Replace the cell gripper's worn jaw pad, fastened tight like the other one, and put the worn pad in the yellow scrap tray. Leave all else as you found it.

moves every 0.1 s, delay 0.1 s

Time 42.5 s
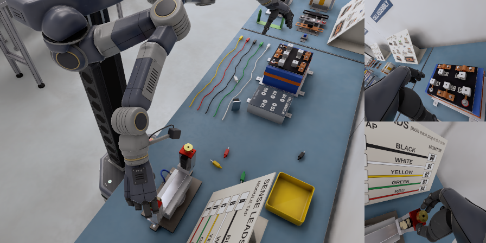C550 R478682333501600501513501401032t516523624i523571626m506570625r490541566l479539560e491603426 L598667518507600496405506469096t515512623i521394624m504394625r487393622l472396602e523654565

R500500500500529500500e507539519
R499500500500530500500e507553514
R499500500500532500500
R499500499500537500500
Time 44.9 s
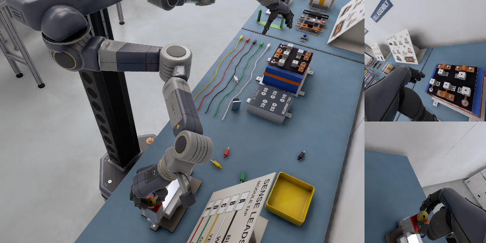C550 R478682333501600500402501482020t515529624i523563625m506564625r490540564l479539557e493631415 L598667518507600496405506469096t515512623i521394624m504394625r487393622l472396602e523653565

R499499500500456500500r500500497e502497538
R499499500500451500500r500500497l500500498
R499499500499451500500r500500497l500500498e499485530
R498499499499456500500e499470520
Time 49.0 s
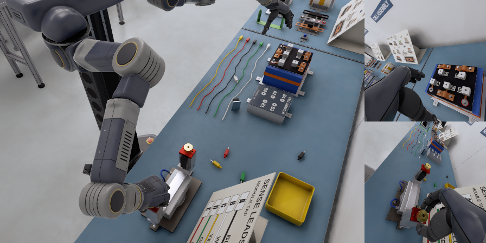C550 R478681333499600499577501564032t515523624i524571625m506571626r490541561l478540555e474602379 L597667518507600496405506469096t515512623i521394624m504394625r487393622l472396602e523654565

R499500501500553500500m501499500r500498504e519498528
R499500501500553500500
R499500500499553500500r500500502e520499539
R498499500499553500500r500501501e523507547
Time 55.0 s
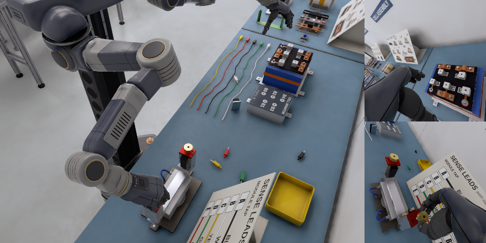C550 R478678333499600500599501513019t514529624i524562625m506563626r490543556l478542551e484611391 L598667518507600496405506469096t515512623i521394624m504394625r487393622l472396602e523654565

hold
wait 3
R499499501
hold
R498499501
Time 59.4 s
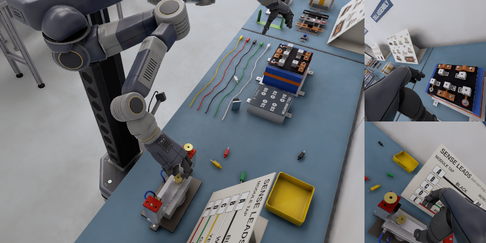C550 R491679357500600500587500450055t515512624i524582625m506582625r490541564l479539557e492609435 L598667518507600496405506469096t515512623i521394624m504394625r487393622l472396602e523654565

R474499456e498504446
R478502465r500499501l500500502e496506457
R483505476e496506470
R490509487e497508481
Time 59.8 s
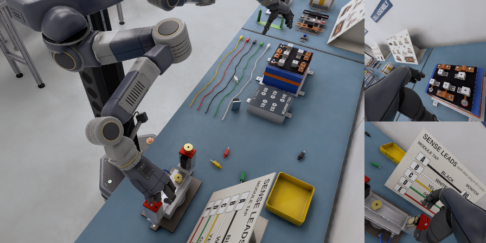C550 R481679338500600500587501451055t515511624i524582625m506582625r490541565l478539559e491611412 L598667517507600496405506469096t515512623i521394624m504394625r487393622l472396602e523654565

R495512494e500508492
R498513498e500507496
R499512499
hold
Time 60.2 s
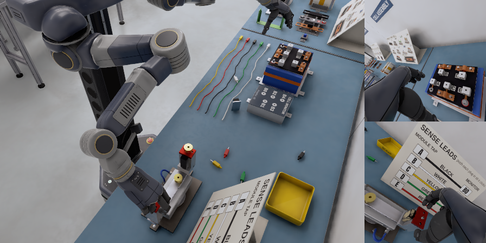C550 R478684334500600500587500451055t515511624i524582625m506582625r490540566l478539560e491614406 L598667518507600496405506469096t515512623i521394624m504394625r487393622l472396602e523654565

R498502500
hold
hold
R499500501t500504500i500496500m500496500
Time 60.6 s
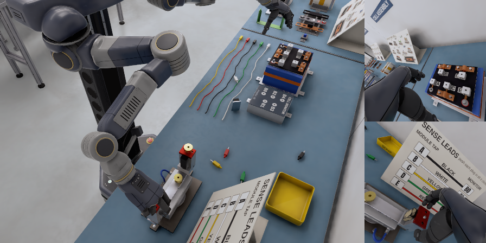C550 R478686334500600500587500451055t515511624i524582625m506582625r490540566l478539560e491615406 L598667518507600496405506469096t515512623i521394624m504394625r487393622l472396602e523654565

R499501501t500505500i500495500m500495500
Rt500505500i500495500m500495500
Rt500504500i500495500m500495500
Rt500504500i500495500m500495500
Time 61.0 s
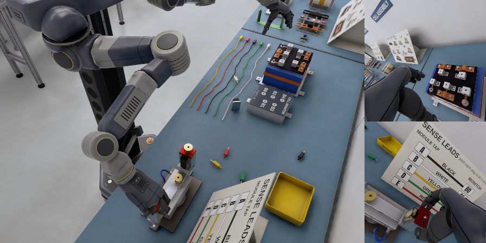C550 R478686334500600500587500451047t515516624i524577625m506577625r490540566l478539560e491615406 L598667518507600496405506469096t515512623i521394624m504394625r487393622l472396602e523654565

Rt500504500i500495500m500495500
Rt500504500i500501500m500501500
Rt500504499i500498499m500498499l500500499
Rt501510498i500495499m500495498r500500497l500500497
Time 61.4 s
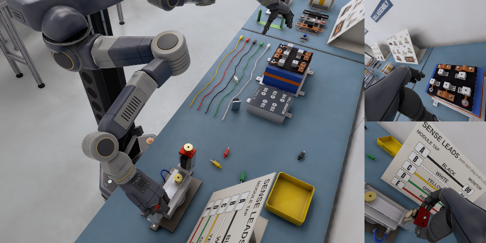C550 R478686334500600500587500451042t515518625i524575625m506575626r490540566l478539560e491615406 L598667518507600496405506469096t515512623i521394624m504394625r487393622l472396602e523654565

R499499500t501514497i499492499m500492498l501500497
R499495500t501513498r500500497
R498491500t501513498i499492499m500492498r500500497l501501498
R498488500l501501498
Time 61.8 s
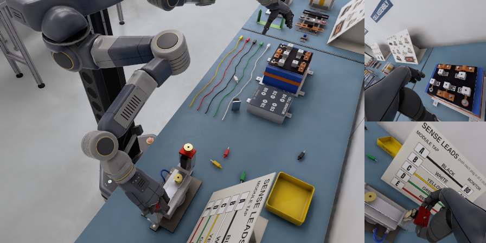C550 R478685334500600500587500451039t515520624i523574625m506574625r490540563l479539557e491615406 L598667518507600496405506469096t515512623i521394624m504394625r487393622l472396602e523654565

R500486502r500500497l500500498
R506488513r500500497l500500498e502492516
R513493525e504491530
R519499535r500501497l500501498e505495543
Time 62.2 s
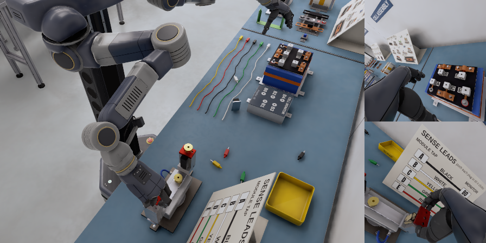C550 R480680338500600500587500451039t515519624i524573625m507574625r490540560l479540554e491612410 L598667517507600496405506469096t515512623i521394624m504394625r487393622l472396602e523654565

R522507541e503500548
R519522534e502509538
R512536523t501514498r500501499l500501498e502519522
R505542511e503525508
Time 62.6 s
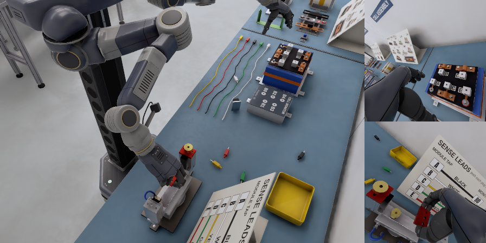C550 R490686354500600500587500451039t515519624i524573625m507574625r490541557l478541552e493612429 L598667518507600496405506469096t515512623i521394624m504394625r487393622l472396602e523654565

R500541502e503524497
R498531499t501514497r499501499
R498520500
R499513501
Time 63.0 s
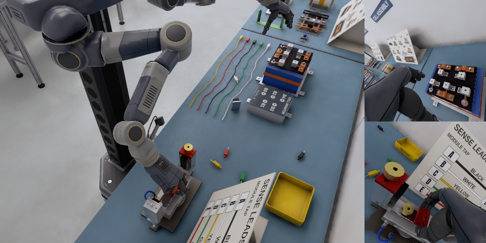C550 R490702355500600500587500450039t515519624i524573625m507574625r490542556l478542551e494622429 L598667517507600496405506469096t515512623i521394624m504394625r487393622l472396602e523654565

R499509501
R499505500
hold
hold
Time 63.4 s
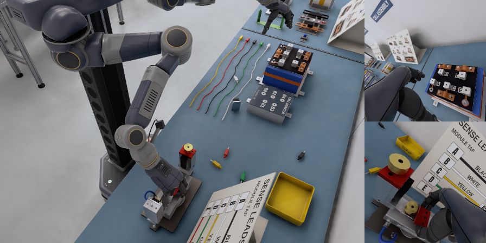C550 R490706356500600500587500450039t515519624i524573625m507574625r490542556l478542551e494626429 L598667518507600496405506469096t515512623i521394624m504394625r487393622l472396602e523654565

Rt501511498i500495499m500495499r500501500
Rt500504500i500498500m500498500
Rt500499500i500501500m500501500r500499500
Rt500498500i500502500m500502500r500499500
Rt500497500i500504500m500503500
R499499500t500496500i500504500m500504500
R499495500t500492500i500509500m500508500r500500503l500499504
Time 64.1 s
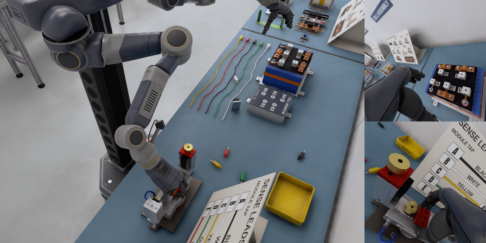C550 R490706356500600500587500450045t515516624i524577625m507576625r490542556l478542551e494626429 L598667518507600496405506469096t515512623i521394624m504394625r487393622l472396602e523654565

R498489500m500507500r500499504l500499503
R498481500r500499507l501498506e500485503
R498473499499500499500l500500503e499480503
R495471497496500492500r500499504l500501503
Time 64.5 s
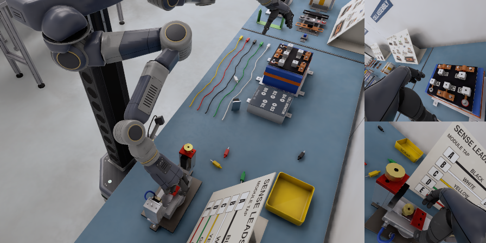C550 R490699356500600500587500451060t515509624i524584625m507584625r490541562l478540556e494622430 L598667518507600496405506469096t515512623i521394624m504394625r487393622l472396602e523654565

R493473495493500486500r500500502l500500502
R493480494492500486500m500501500r500500502
R494488496494500490500r500500502
R496495498497500495500l501500501
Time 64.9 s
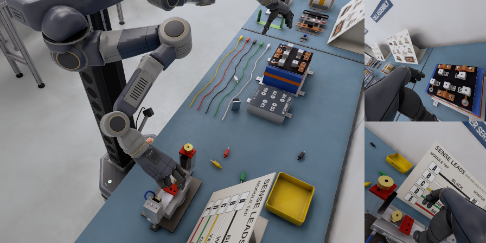C550 R489689353517598490585480452061t515509624i524585625m507584625r490540565l478540558e494618428 L598667518507600496405506469096t515512623i521394624m504394625r487393622l472396602e523654565

R498499499l501500501
hold
Rl500499501
hold
Rt500498501i499503501m499495499
Rt500492501i496510501m498479490
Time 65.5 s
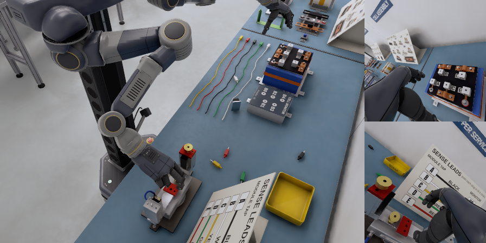C550 R489688353520597488585477452061t515509624i524585625m507585625r490540566l479539560e494619427 L598667518507600496405506469096t515512623i521394624m504394625r487393622l472396602e523654565

Rt500485500i494516500m498465472
Rt500483498i493516498m500467457
Rt500487498i497510498m499482465
Ri498506498m500493481
